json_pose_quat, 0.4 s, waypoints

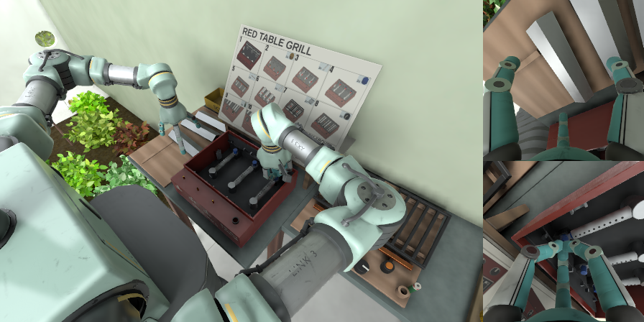R 532 -29 64, 16 0 -99, -49 87 -8, 0, tips 0 -8 146, 4 2 145, -6 2 147. L 452 351 59, 0 0 -100, 100 -7 0, 142, tips 0 79 147, 69 -40 147, -69 -40 147. Base. Camera 147 -286 676, 44 47 -77, 67 -74 -7
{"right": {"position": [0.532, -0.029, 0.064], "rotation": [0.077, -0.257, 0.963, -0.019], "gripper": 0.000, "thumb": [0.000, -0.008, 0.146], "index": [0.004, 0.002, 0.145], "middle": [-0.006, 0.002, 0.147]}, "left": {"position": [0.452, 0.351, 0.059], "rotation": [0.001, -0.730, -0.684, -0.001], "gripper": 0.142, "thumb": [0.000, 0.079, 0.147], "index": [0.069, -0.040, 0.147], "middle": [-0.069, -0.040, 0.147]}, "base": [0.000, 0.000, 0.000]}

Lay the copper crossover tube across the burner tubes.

{"right": {"position": [0.532, -0.033, 0.106], "rotation": [0.076, -0.257, 0.963, -0.020], "thumb": [0.000, -0.008, 0.145], "index": [0.005, 0.003, 0.145], "middle": [-0.005, 0.000, 0.145]}, "left": {"position": [0.452, 0.350, 0.059], "gripper": 0.109, "thumb": [0.000, 0.065, 0.147], "index": [0.052, -0.030, 0.146], "middle": [-0.051, -0.029, 0.147]}}
